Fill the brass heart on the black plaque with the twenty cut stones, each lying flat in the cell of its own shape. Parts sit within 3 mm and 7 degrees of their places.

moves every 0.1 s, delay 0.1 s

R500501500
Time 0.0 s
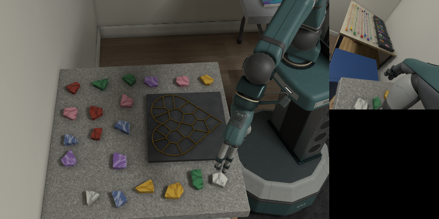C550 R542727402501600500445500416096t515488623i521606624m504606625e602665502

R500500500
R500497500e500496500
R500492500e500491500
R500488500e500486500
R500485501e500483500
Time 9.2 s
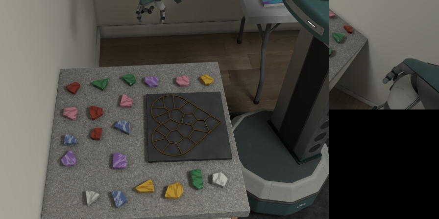C550 R486734550500600500401500514040t515509625i515584626m506544574e561607544

B495500531
B493500540
R501501499 B492500550
B490500558
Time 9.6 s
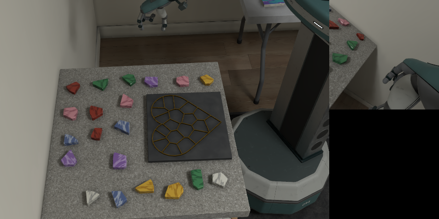C550 R487734537500600500400500504040t515509625i515584626m506544574e562607539

B489499565
B488499571
R500500500 B488499576
R500501499 B487499579
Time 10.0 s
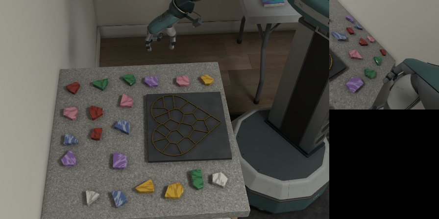C550 R495734510500600500401500485040t515509625i515584626m506544574e568607527

B486499582
B486499584
B486499584
B486499583
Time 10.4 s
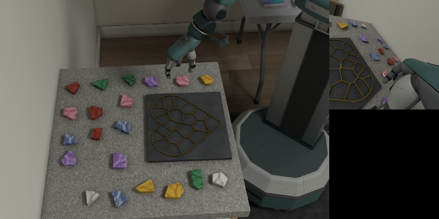C550 R512734480500600500408500461040t515509625i515584626m506544574e578607514

B487499579
B488499576
B489499570
B489499564
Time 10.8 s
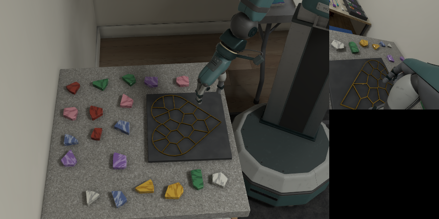C550 R534734456500600500419500442040t515509625i515584626m506544574e591607504

B490499556
R500501501 B492499547
R499501500 B494499538
B496500529
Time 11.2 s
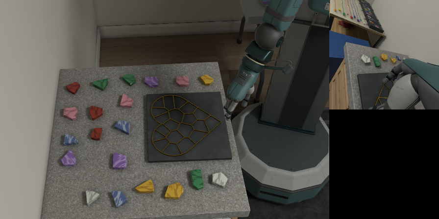C550 R552734443500600500429500430040t515509625i515584626m506544574e601607499

R499501500 B497500518
B499500508
B505500503
B516500503
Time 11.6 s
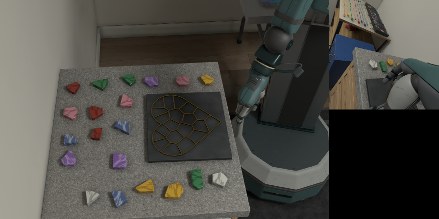C550 R557734439500600500432500426040t515509625i515584626m506544574e605607497

B529500506
B540500509
B550500512
B558501513
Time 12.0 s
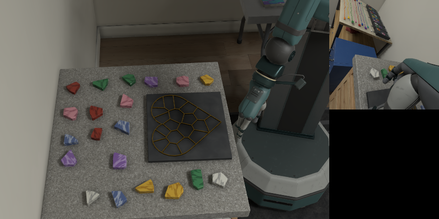C550 R556734425500600500433500425040t515509625i515584626m506544574e604607486

B564501515
B567501514
B567501513
B566501513
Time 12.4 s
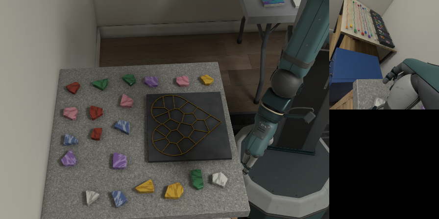C550 R556734395500600500437500423040t515509625i515584626m506544574e601607459

B561500512
R500501501 B555500510
B545500510
B535500509
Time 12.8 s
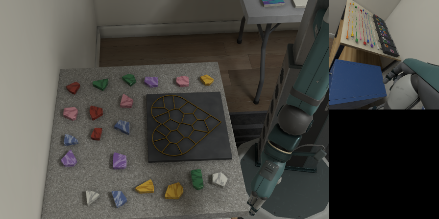C550 R556734368500600500439500421040t515509625i515584626m506544574e599607432

B523500505
B510500502
B502500496
B499500487
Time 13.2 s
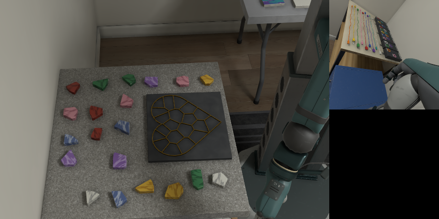C550 R557734358500600501440501420040t515509625i515584626m506544574e599607421

B500500476
R499502499 B500500466
B501500457
B500500450
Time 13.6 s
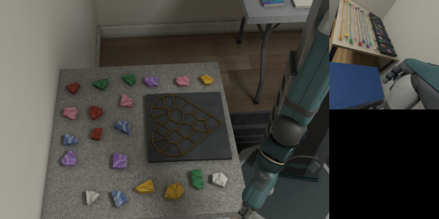C550 R548734365500600500435500424040t515509625i515584626m506544574e596607423

B500500442
R499501500 B500500436
B501500430
B501500426
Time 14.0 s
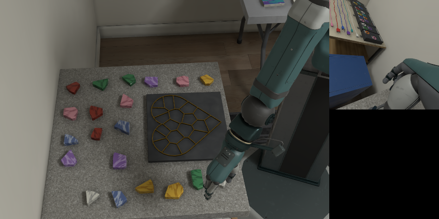C550 R528734382500600500422500437040t515509625i515584626m506544574e586607431

B501500421
R500501501 B501500417
B500500415
B500500415
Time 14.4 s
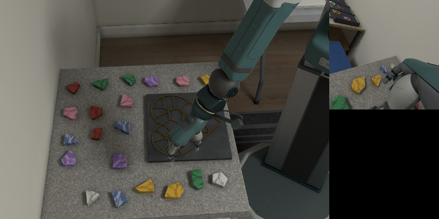C550 R507734410500600500410500456040t515509625i515584626m506544574e575607444

B501500416
B501500417
B501500420
B500500423
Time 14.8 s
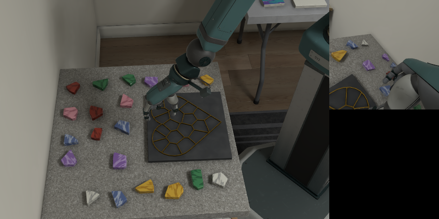C550 R493734444500600500402500480040t515509625i515584626m506544574e566607461

B500500428
R500501500 B500500435
B501500442
B501500448
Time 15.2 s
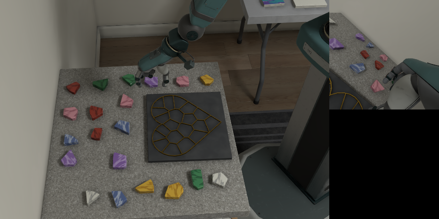C550 R487734474500600500400500500040t515509625i515584626m506544574e563607476

R500501500 B500500457
B500500466
B500500475
R500501499 B500500485
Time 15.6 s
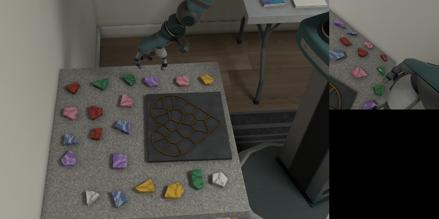C550 R487734492500600500401500512040t515509625i515584626m506544574e562607486

R500501498
hold
hold
hold
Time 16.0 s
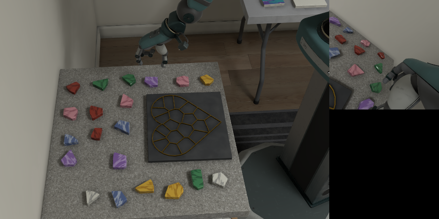C550 R487734494500600500401500513040t515509625i515584626m506544574e562607488

R500503501t500499500i500502500
R500511503
R499521507501500500500
R498532511501501500500
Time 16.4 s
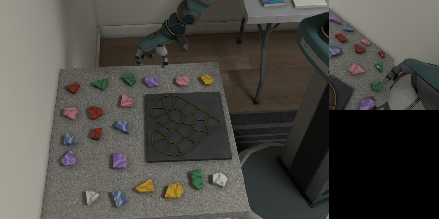C550 R487737495500600500401500513041t515509625i515585626m506544574e561608488

R498537513501501500500
R498535512
R499527510501500500500
R500516506
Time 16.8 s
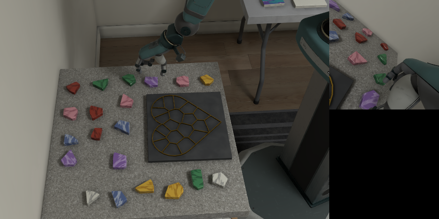C550 R486750499501600502401501514041t515508625i515586626m506544574e554618491

hold
R500501500500500501500
R500501500
hold
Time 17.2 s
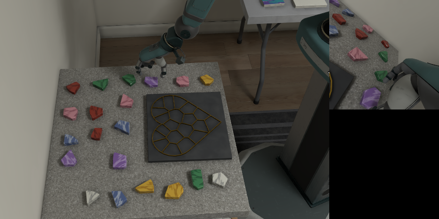C550 R486753500500600502401500514041t515508625i515586626m506544574e552621492

hold
R500503500500500499500
R500506500499500498500
R500507500499500497500
R499507501499500497500
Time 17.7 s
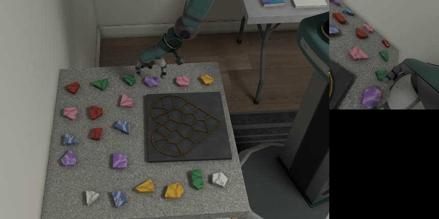C550 R486754500502600502401501515041t515508625i515586626m506544574e552622492

R499507501500500498500
R500507500500500498500
R500507500499500497500
R500507500499500497500
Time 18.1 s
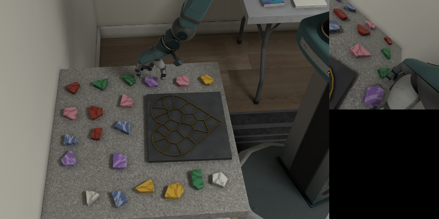C550 R486756501505600501401505515041t515508625i515586626m506544574e550624493

R500507501499500498500
R500505500500500499500
R499504500
hold
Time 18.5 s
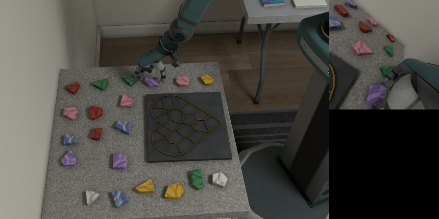C550 R486759501509600501401508515041t515508625i515586626m506544574e550626493

R500503500
hold
R500503500
hold
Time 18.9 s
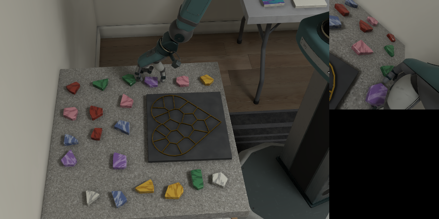C550 R486759501509600501401508515041t515508625i515586626m506544574e549626493

R500503500
hold
R500503500
R500503500
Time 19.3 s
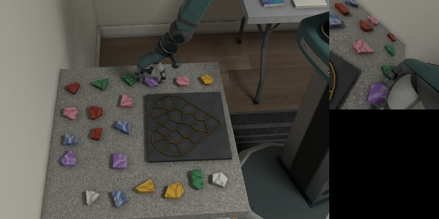C550 R486760501509600501401508515041t515508625i515586626m506544574e549627493

R500503500
R500502500
R500502500
R500503500
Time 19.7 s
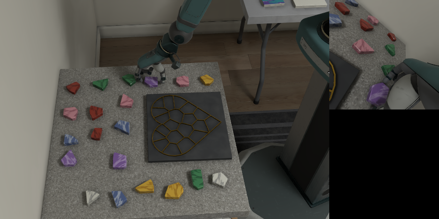C550 R486761501509600501401508515041t515508625i515586626m506544574e549627493

hold
R500501500
hold
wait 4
R501501501501500504500t500502500i500498500
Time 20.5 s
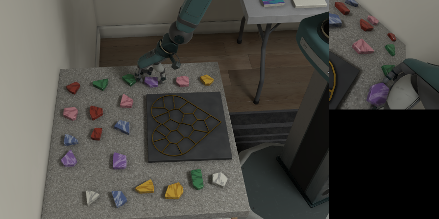C550 R486761501509600501401508515041t515508625i515586626m506544574e549627493

R501501502501500508500t500503500i500496500
R501501501501500506500
Rt500503500i500496500
R500501500500500501500t500503500i500496500
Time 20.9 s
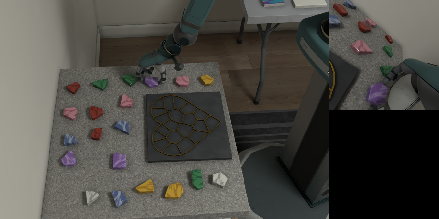C550 R486761501501600502401501515038t515511625i515582626m506544574e549628493

Ri500495500
Rt500503500i500495500
Rt500503500i500495500
Rt500504500i500494500
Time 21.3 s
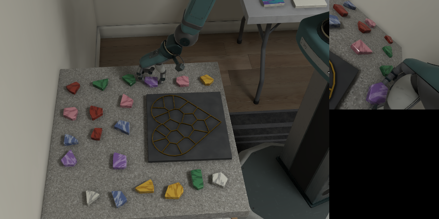C550 R486761501501600502401500515032t515513625i515578626m506544574e549628493

R500501500501499500500t500504500i500494500
R500502500503495499500t500500499i500498500
R500502499507490499500t500504499i500495499m500500499
R500502497510485500500t501508499i501492498m500500497
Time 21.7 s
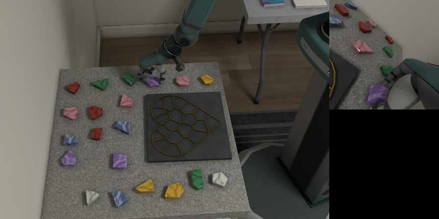C550 R486761501501600504401500512029t515515625i515574626m506544574e549628493

R500502497513482500500t501512499i501489498
R500502497514481501500m500500497
R500502497515481502500t500512498m500500497
R501502497515481504500i501489498m500500497
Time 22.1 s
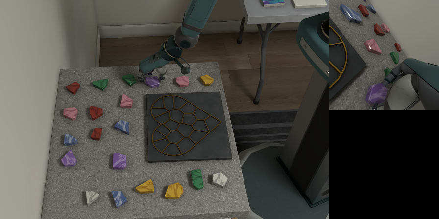C550 R486761501498598521401500488027t516516624i515573625m506544571e548628492

R502502497515482504500t500511499m500500497
R502502497513485504500t500510499m500500497
R502501498510489504500
R501494499506494503500m500500497
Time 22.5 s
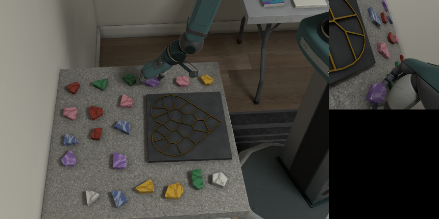C550 R486761500485591539407500463027t515517624i515573625m506544568e547629490

R502485498502497501500
R511475488500497498500m500500497
R523471475500495495500
R534480463500492492500
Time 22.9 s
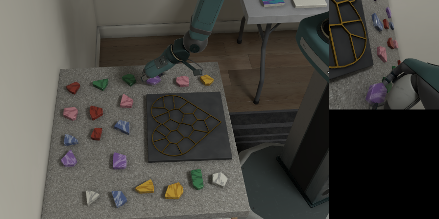C550 R488755498481588543410501457027t515517624i515573625m506544565e550623488

R541492455499491490500m500501499
R543500451499489489500
R543502451500489489500
R539505457500489490500
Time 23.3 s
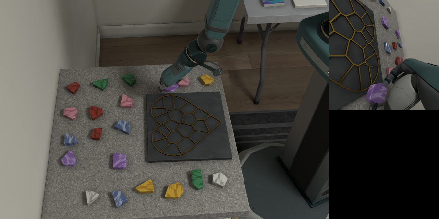C550 R503749481486590540417512445027t515517624i515573625m506545563e557613479

R531508466500491492500
R517507480500495495500
R506504491
hold
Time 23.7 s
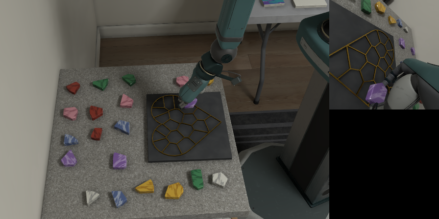C550 R516751468491591540426521436027t515517624i515573625m506545563e559611471

hold
hold
hold
R500501499
hold
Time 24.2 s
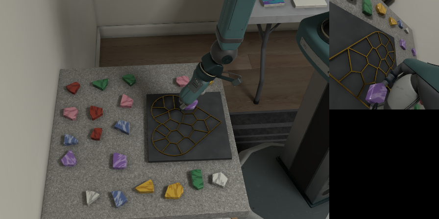C550 R516752467492592539426521436027t515517624i515573625m506545563e559611470

hold
hold
R499503500500499501500
R499506501500499503500
R499508501
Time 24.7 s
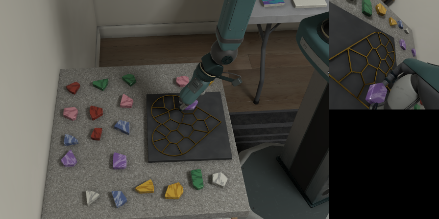C550 R516752467491592539427521435027t515517624i515573625m506545563e559611470

R499509501
R500508500
R500507500
R500505500t499511499
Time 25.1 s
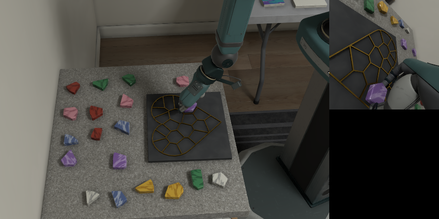C550 R516755467489591539426519435027t515517624i515573625m506545563e556614470

R500504500
R500503499
hold
hold
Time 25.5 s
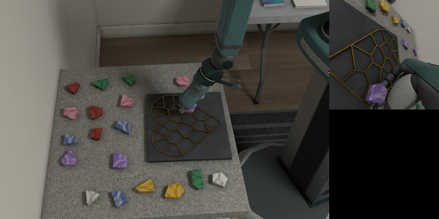C550 R516756467489591539426519435028t514516625i515573625m506545563e555615469

hold
Rt500506499i500495499
Rt500501500i500500501
R499499500t500498500i500502500
R499497500t500496500i500504500
R500493500t500494500i500508499m500499503
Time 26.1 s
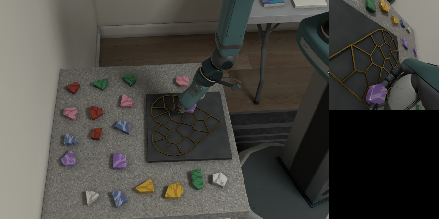C550 R516756467489591539426519435030t514515625i515574626m506545563e555615469

R501489500t501495500m500499507
R500486500t501499500m500498508
R499485501500501499500t501502500i500501500m500499507
R491491503497508496500m500500505
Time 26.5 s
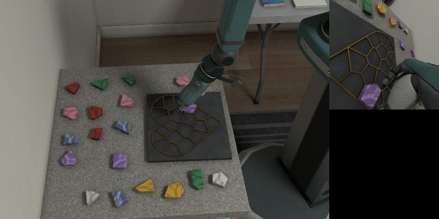C550 R516752466489591539426519435038t515510625i515581625m506544569e559611470

R483498506493516492500
R474501509490525490500
R468501511488531489500m500500501
R465500513487534490500
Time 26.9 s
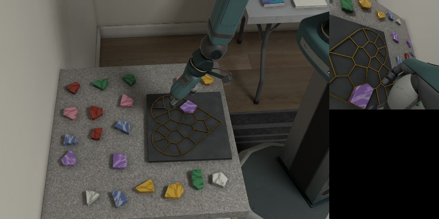C550 R510749468505595532416521450035t515512625i515581625m506543573e559610472

R465501514488535492500
R464501515488536494500
R464501516488536495500
R464501516488537497500
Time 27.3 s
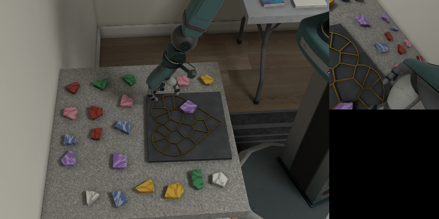C550 R496749473527596505404528492035t515512625i515581625m506543574e554616478

R465501516489537498500
R465502516489536499500
R466503515489535501500
R471509514490531502500
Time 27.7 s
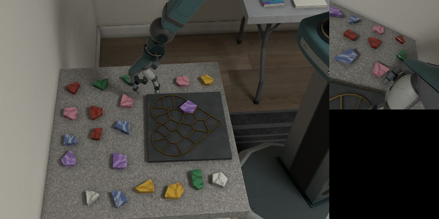C550 R481749478526593474413534536035t515512625i515581625m506543574e550623482

R478515511492525502500
R488512506496514501500
hold
R500501501
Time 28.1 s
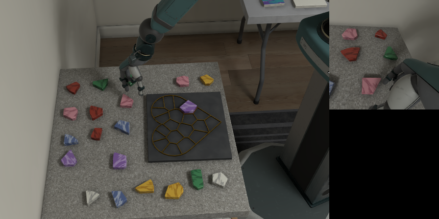C550 R471753482512590457430538561035t515512625i515581625m506543574e546630485

R501501501500500501500
hold
hold
hold
